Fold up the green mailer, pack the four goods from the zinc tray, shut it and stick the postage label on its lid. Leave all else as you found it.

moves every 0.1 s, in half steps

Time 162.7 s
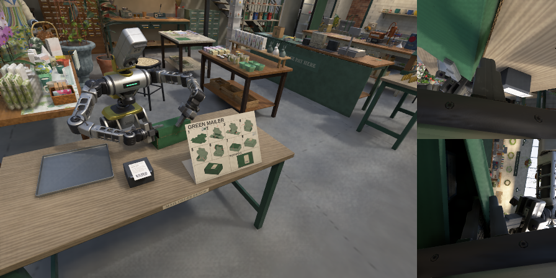C534 R445674530567507574483405525010e338661502 L466668527448580470560509421000e475628613

L490470531498500475500
L486490531498500481500
L480514533501500489500
L479528530
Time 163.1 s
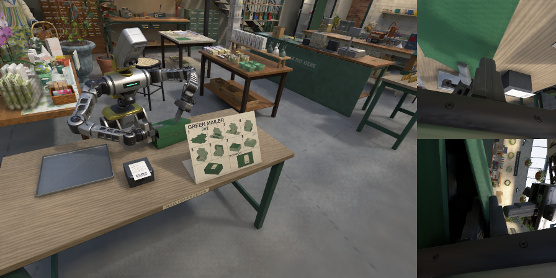C534 R445674530567507574483405525010e338661502 L463666534460587470561500421000e479622623

L485522517
L495508506
R498500499
hold
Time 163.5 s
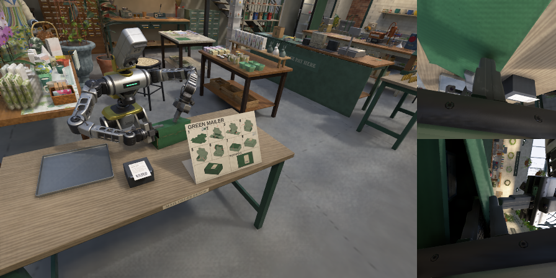C534 R445674530567507574483405525010e338661502 L461669537460587470561500421000e480622625

R498500499503502499514
hold
hold
hold
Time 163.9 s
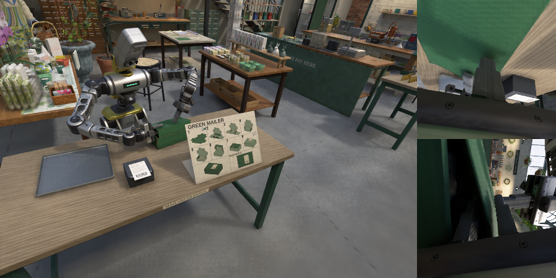C534 R445675530567506574483404524024e337661502 L461669536460587470561500420000e480622625

R496498498
R473500478
R444500459
R432498448 L500504500
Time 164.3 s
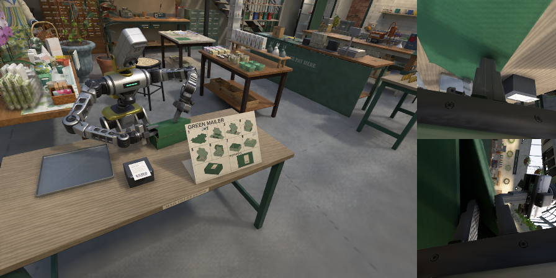C534 R437675524568506573483404524024e332661502 L461668537460587470561500420000e480622625

R432494448 L503510499
R437478451 L508526493500502500500
R445464457495498497500 L510542487
R464468472469494486500 L510542489
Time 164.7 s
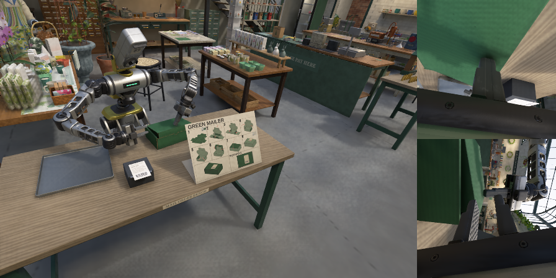C534 R424669514567508574481406528024e322657502 L462674535460587470560500420000e480625623

R482480487441490470500 L508532493
R495488497425488458500 L506524496
R499492497419488456500 L504522495
R500492496418490457500 L504520497
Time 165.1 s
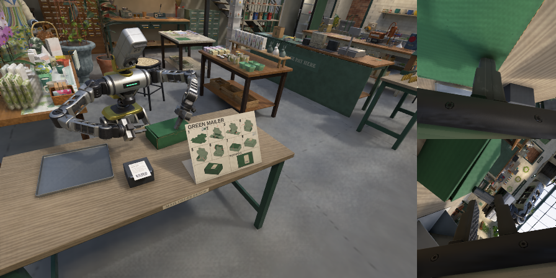C534 R423667513567529569453444569024e319652501 L464680534460587470560500420000e480628622

R501490494421490456500 L501518498
R503490495423488457500 L500516500
R505492494425486458500 L498516499
R514496489424482455500
